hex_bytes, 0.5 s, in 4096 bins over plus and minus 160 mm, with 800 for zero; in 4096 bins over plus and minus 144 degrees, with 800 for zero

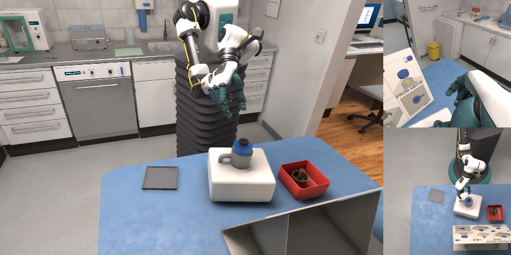R 131 317 578, 38 84 -39, -72 0 -70, 32, tips 15 15 125, 15 79 125, 6 43 74, -10 41 66, -22 40 59. Base. Camera 623, 1 55 84, 100 -2 0

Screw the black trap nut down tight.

done
